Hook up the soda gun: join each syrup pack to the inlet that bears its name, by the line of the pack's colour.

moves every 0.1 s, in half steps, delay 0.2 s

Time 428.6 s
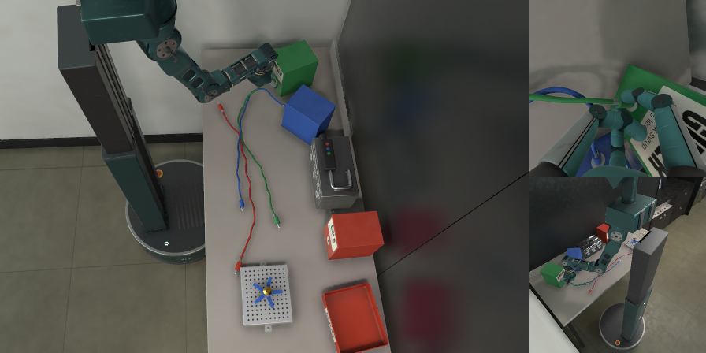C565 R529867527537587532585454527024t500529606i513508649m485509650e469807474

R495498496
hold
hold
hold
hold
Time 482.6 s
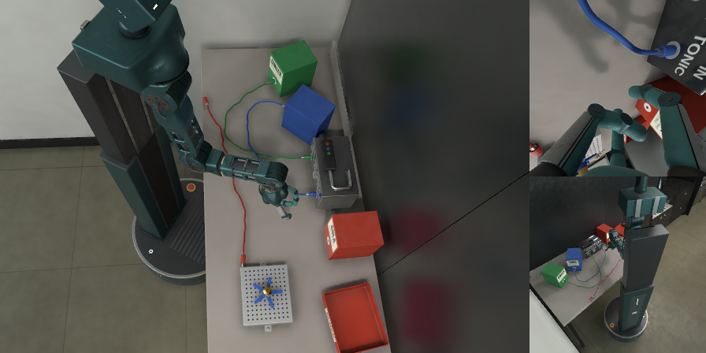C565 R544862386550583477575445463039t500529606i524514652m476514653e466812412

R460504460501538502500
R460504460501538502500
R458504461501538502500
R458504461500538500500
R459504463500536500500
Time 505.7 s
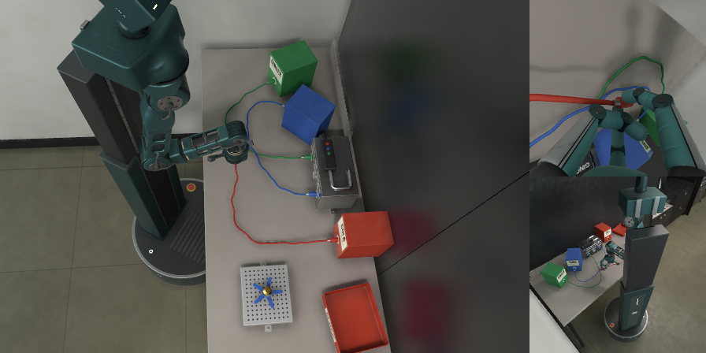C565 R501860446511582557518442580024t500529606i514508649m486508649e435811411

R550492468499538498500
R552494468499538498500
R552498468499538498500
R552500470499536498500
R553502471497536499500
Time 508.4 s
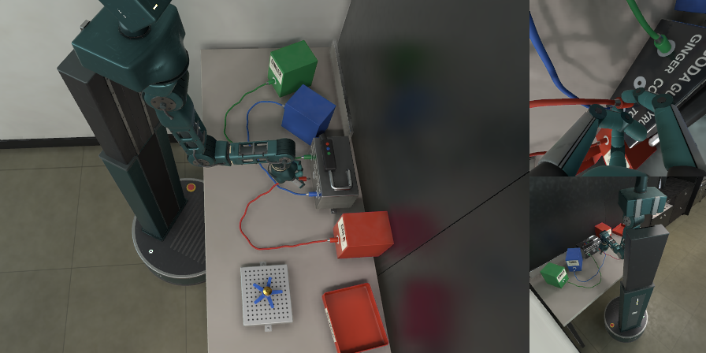C565 R555860415557582505582442506024t500529606i514508649m485508649e471811415

R509528527
R511526526501502497500
R511520521
R509512511
R507506506
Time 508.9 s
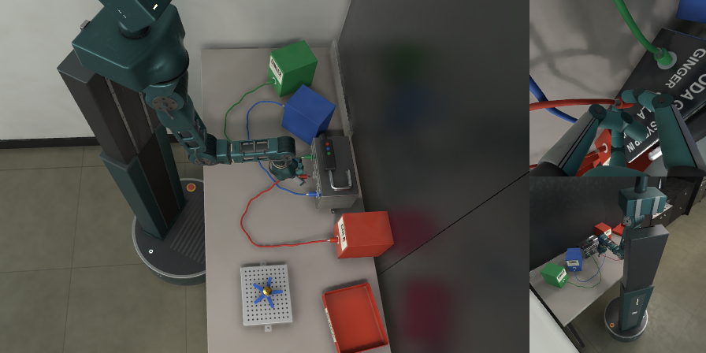C565 R557866420558581504581441505025t500529606i514508649m485508649e472811416

hold
hold
hold
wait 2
R502500499499500498500
R504500500500500496500
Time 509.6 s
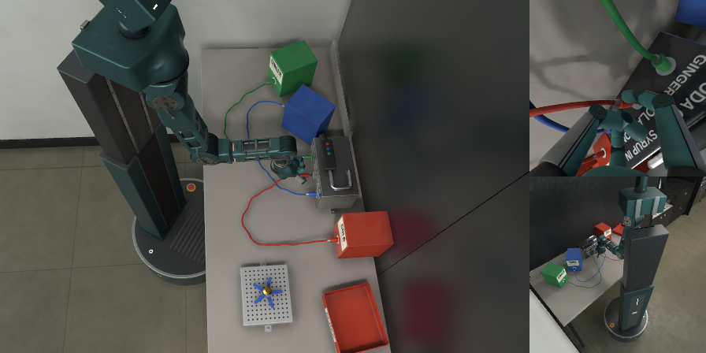C565 R558867422559581504581441505025t500529606i514508649m485508649e473811417

R510502502500500496500
R514500503
R518500501
R520500500
R522500502
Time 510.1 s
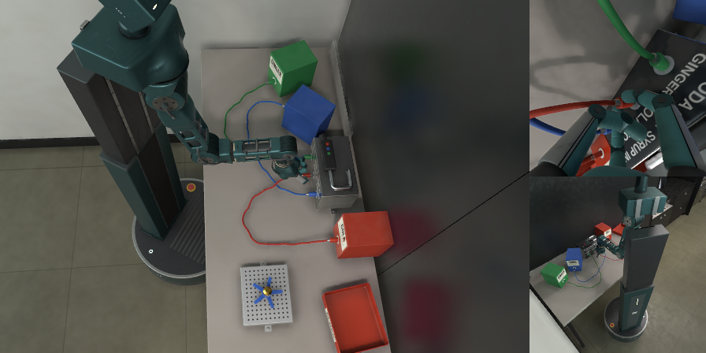C565 R561867422561579504579439505024t500529606i514508649m485508649e473811417

R525498503
R522498502
R522498502
R518500501
hold
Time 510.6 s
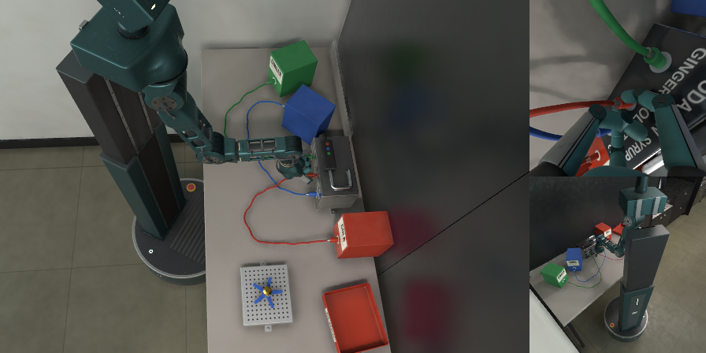C565 R564868422560580504580440505024t500529606i513508648m486508648e478809417

hold
R511498500
R506498500
R502500499
R497500499
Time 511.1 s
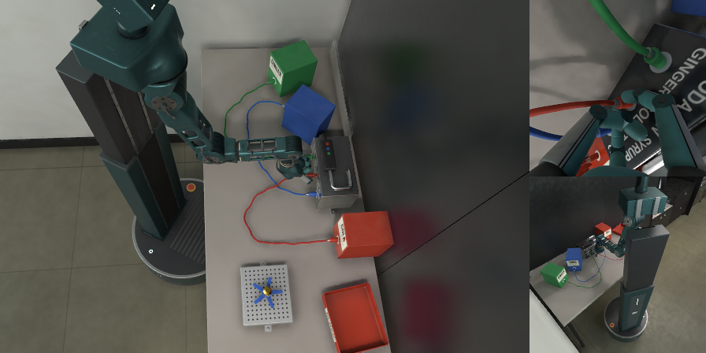C565 R564868422560580504579440505024t500529606i513508648m486508648e478809417

hold
hold
Ri501501498m499501498
Ri508505498m492505498
hold
R500498500i508505497m492505497
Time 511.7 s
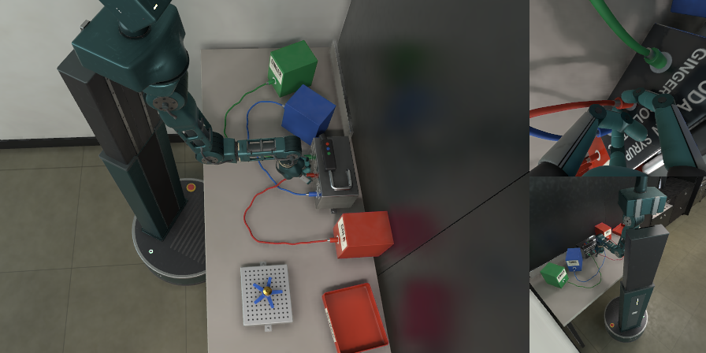C565 R564868422561579504579439505025t500529606i514508648m485509648e477810417

Ri507504503m493504503
R498500501i503502504m498501504
Ri498499503m503498503
Ri499499503m502499503
Ri500500503m501500503
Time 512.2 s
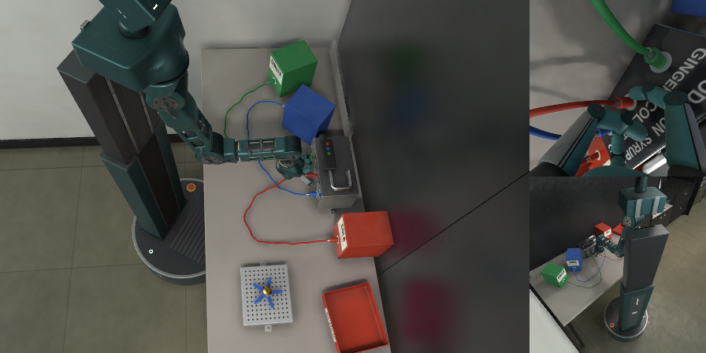C565 R564868422561579504579439505042t500529606i525514649m474515649e477810417

hold
Ri500500501
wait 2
R497494499
R493488499
R482478499
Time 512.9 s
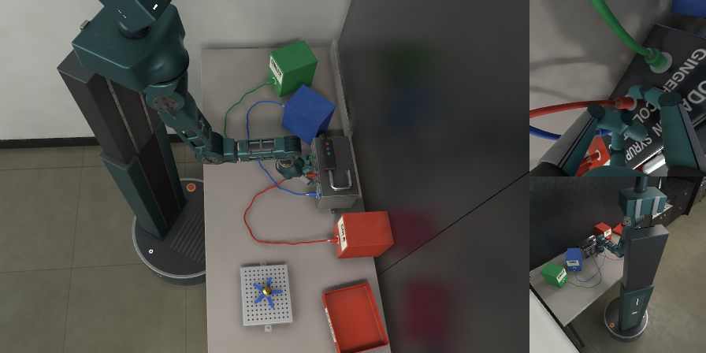C565 R564868422561579504579439505040t500529606i524514652m476514652e477810417

R471468499499500498500
R454456500500500494500
R440448501501500491500
R427444502499500487500
R421446503499500483500
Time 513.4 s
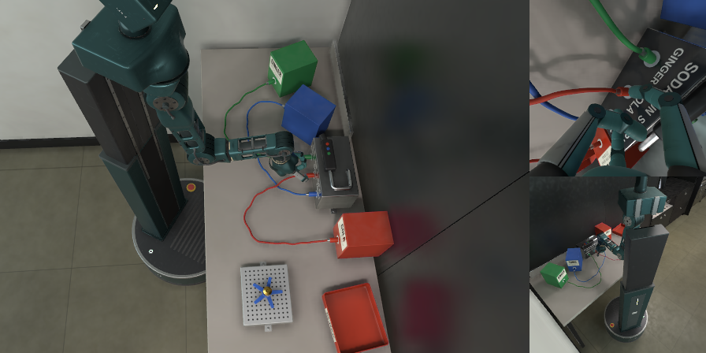C565 R556859422563578504577437505040t500529606i524514652m476514652e470811417

R429454501500500480500
R442464500500500480500
R461476501500500485500
R478486500500500489500
R491494499
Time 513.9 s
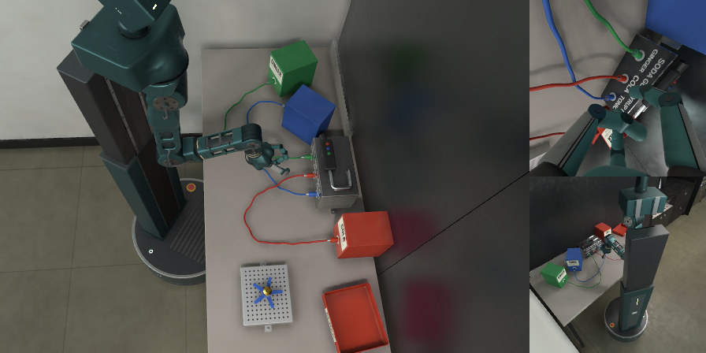C565 R538847422574567504567426505040t500529606i524514652m476514652e446813415

hold
hold
hold
hold
hold
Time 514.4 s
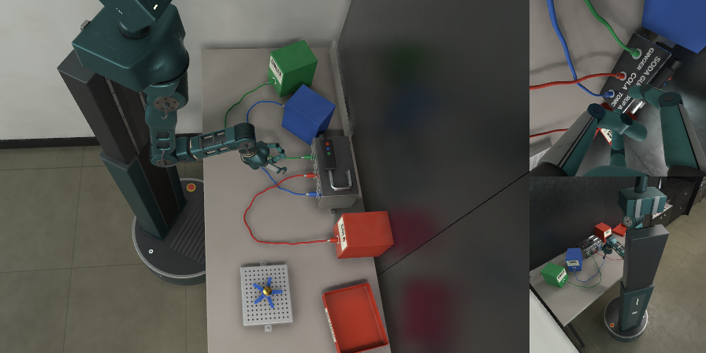C565 R537845422576565504564424505040t500529606i524514652m476514652e441812415

hold
hold
hold
hold
hold
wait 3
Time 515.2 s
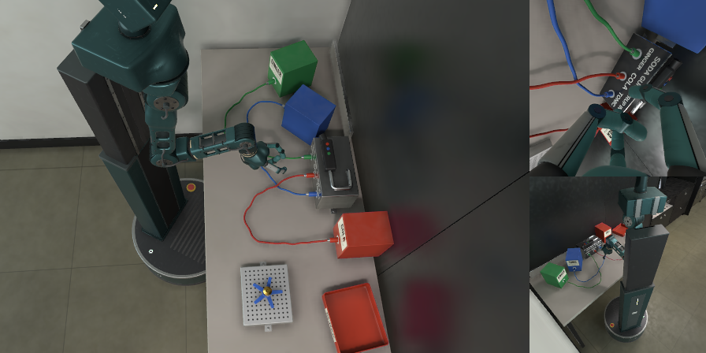C565 R537845422576565504564424505040t500529606i524514652m476514652e441812415

hold
hold
hold
hold
hold
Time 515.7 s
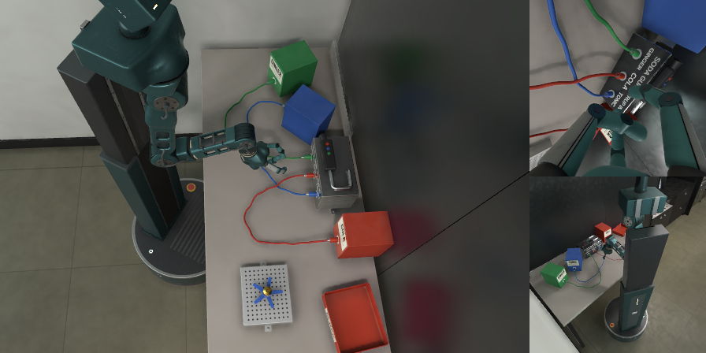C565 R537845422576565504564424505040t500529606i524514652m476514652e441812415

done
